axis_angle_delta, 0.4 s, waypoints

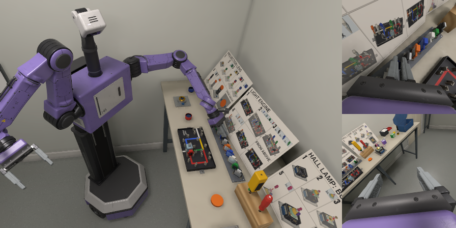R 245 -473 326, 87 2 -50, -4 -99 -11, 94. L 676 313 65, 70 -11 -71, -16 -99 0, 11. Base. Camera 817 -581 1000, -36 63 -69, 85 53 5

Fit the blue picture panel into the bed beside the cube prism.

right position: 0.0 0.0 0.0
left position: -1.7 -1.9 6.5; rotation: 0.00 -0.05 1.00 5.3; gripper: 0.0
base: 0.0 0.0 0.0
